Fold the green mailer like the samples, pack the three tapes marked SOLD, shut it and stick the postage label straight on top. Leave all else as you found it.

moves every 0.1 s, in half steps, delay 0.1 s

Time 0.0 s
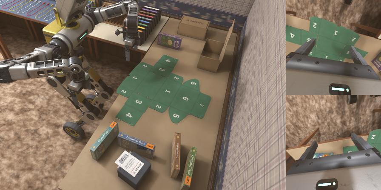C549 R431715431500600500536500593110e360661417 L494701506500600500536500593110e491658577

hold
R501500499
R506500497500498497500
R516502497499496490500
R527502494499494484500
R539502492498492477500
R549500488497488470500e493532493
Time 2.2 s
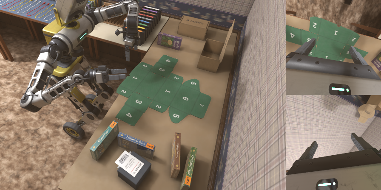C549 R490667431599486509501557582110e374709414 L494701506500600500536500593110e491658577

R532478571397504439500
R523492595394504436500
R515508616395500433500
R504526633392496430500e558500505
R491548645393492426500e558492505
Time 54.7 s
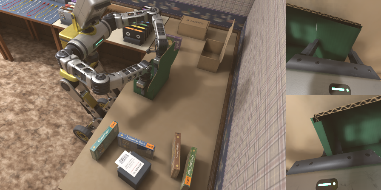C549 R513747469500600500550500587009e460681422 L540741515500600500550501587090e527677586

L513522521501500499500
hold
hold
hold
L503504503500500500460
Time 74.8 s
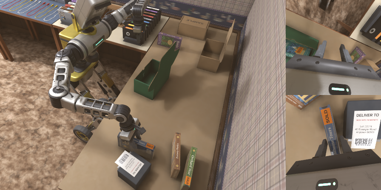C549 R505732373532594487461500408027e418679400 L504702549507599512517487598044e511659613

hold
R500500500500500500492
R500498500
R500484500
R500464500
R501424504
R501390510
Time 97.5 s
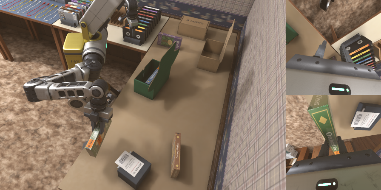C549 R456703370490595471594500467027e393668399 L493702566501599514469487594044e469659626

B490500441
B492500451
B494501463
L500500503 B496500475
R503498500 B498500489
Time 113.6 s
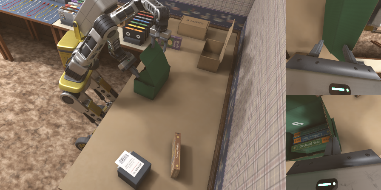C549 R505719478566564461447503415002e466625457 L532687502500600499413501550064e507647568

L491560508
L501560504
L508556500
L513552496
L517546495
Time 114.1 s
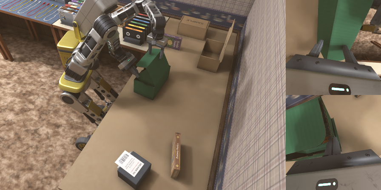C549 R505719477566564461447503415002e466626457 L529700503499600499413500550064e509652573

L514542495
L512536495
L509526498
hold
L506508500
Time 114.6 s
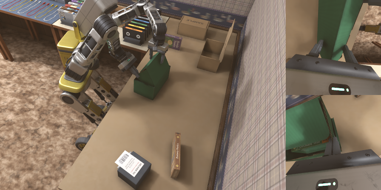C549 R505719478566564461447503415002e466626457 L531708502499600500413499550064e512656572

hold
R501500499500500503522
hold
hold
R500502500
hold
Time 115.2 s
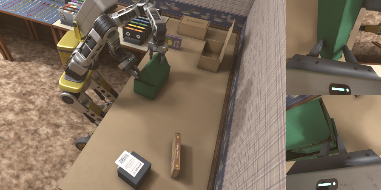C549 R506719477566565461447502415024e466626456 L531708503499600500413499550065e512656572

R482484510
R456456526
R460450509502492509500e485490435
R493466468506482524500e499510358
R521482433509474537500e490528315 L506506497e497494500
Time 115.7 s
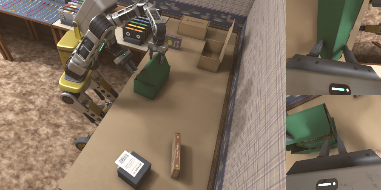C549 R499711480564568464451501413024e463623451 L531708503499600499413500550064e512656572

R528486421511470542500 L499508501497500494500e495494512
R527486416511468542500 L491512505494500487500
R529484412510466544500e457592342 L490520507491500484500
R532480404512462549500e464602371 L488526508491500484500
R534480397513460553500 L490530507492500485500
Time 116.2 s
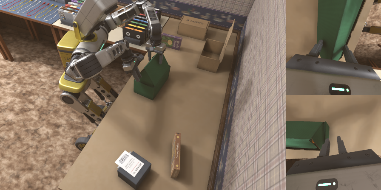C549 R506707458539591488478496403024e455638405 L530711504508599494414510549065e510655576

R534478394513460553500 L493530507494500487500
R531476394511460552500 L495528507493500490500
R531474394511460552500e528518504 L495528507495500491500
R524480419509468540500e532502517 L495526507496500493500
R513490461505482520500 L497524505
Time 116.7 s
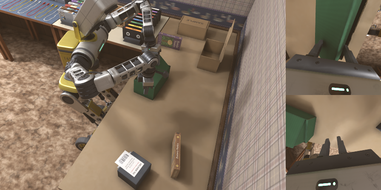C549 R515700428490599508514509401024e455653393 L527717505521597487416525548065e509657584

L497518505
hold
hold
hold
hold
hold
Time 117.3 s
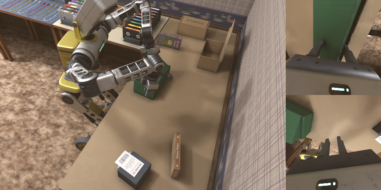C549 R515700427488599507517509402024e456653394 L526718505522597486416526548065e509657584

R503500500
hold
hold
hold
R489510448484482488526 L496512504507500507504
R476518395469464474500 L488518508511500515500
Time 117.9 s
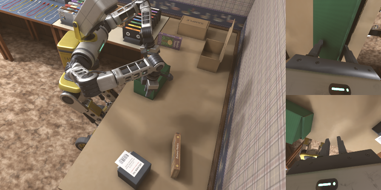C549 R515700426489599506518508402024e457653394 L526718505521597487416525548068e509657584

R470518371463458468500 L488518508514500522500
R471518372462458470500e402546448 L490518507516500526500
R468518375462458470500e393562453 L494516505516500526500
R465518378463458471500 L496516504516500526500
R459526386465460473500 L499516501514500525500
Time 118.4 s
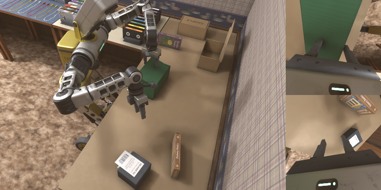C549 R507705393521594474550467420050e433664381 L524722507502600498413503549070e511659580

R449532395467464476500 L499516501513500523500
R436542407474472480500 L501516501508500515500
R425550420480478483500e390648537 L501516501
R417558432482482486500e393644561 L501512501
R420556440485484489500e405620574 L501500501
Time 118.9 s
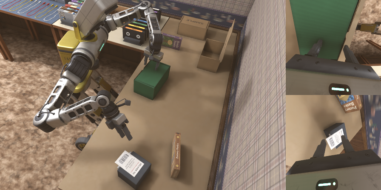C549 R488717367549578461559438449050e397707385 L524725507490599505414489549069e514662575

R438544458489488494500e434576562 L501460501500500497500
R463526477495494497500 L501422501496500493500
R484512491 L500434500496500493500e484464509
L500474500
hold
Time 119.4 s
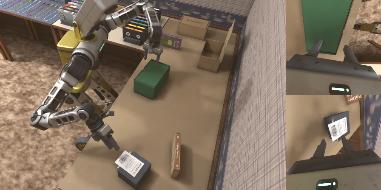C549 R479723361554574460560433456050e387718394 L524713507494600503413493549069e511657576

hold
R518520490500498500500
R532542479e510498491
R537548475e515498489
R532538479
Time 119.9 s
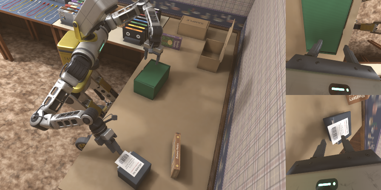C549 R483729358554575461560433456050e388717393 L524713507494600503413493549069e511656576

R525526483
R516518488
R509508495
hold
R500500500
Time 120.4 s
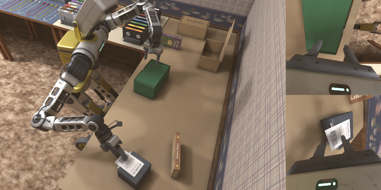C549 R488735355554574461560433456050e391715391 L524713507494600503413493549069e511656576

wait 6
R500500500500500500460 L507500505500512500460
R501498499500500500460 L512498511499524499460
R503494497500500500464 L515498514499528499460
R504492496 L513500515499528499470
R503500497 L515500514500528500500
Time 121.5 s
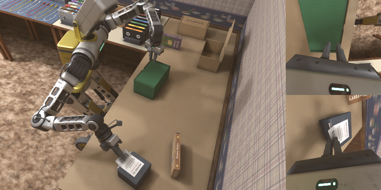C549 R489732354556573460559431457002e391715390 L526713509495600503422494563005e511657577

R497514503 L515500511500528500500
L515498511499528499500
R496510501 L514498512499528499500
R493494504 L514498512499528499500
R490474507e504498496 L515498511500528500500
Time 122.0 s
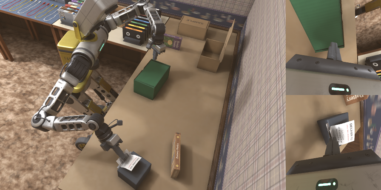C549 R489731354555573460559432457000e392714390 L530713513497600503441496581000e511660580

R488444508e512494492 L515498514500528500500
R490424509e515486487 L515500514499528499500
R491408508e519474480 L515500514499528499500
R495398510500498500500e528464475 L514498512499528499500
R504404531500488500500e527464476 L514498512499528499500
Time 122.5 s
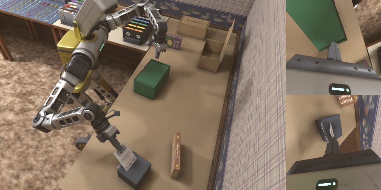C549 R486710356555574461560433457000e396709386 L534712516499600503467497594000e511662583

R511420560500476500500e525468480 L514498512499528499500
R518448589500466500500e518480487 L514500512500528500500
R523474606500460500500e512490492 L514500512500528500500
R525490612500456497500e507494496 L515500514497528500500
R526498616500456497500e509492495 L515498514497528500500
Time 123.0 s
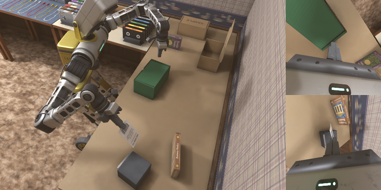C549 R491698379565574479570432477000e401704382 L538712520500600502492498600000e511663585

R526500616501454499500e512486492 L514498512499528499500
R525500615501454499500e513472491 L514498512499528499500
R524500616501454499500e515462489 L514498512499528499500
R523500619501454499500 L514498512499528499500
R522498617501454499500 L515500514500528500500
